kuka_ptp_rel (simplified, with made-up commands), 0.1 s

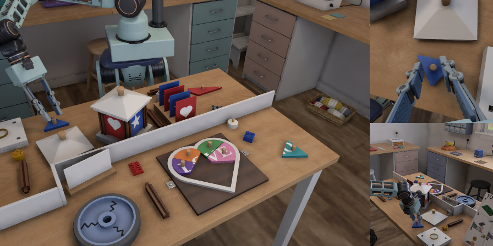R joints 113 83 83 105 120 -63 -56, 366 -343 54, 38 31 -87, 64 -77 1, 33. Torso joints 330. Base. Camera 1282 -181 674, -74 26 -62, 30 95 4

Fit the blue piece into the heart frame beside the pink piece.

PTP_REL {A1 -0.04, A2 0.22, A3 -0.37, A4 0.08, A5 -0.29, A6 0.35, A7 -0.02}
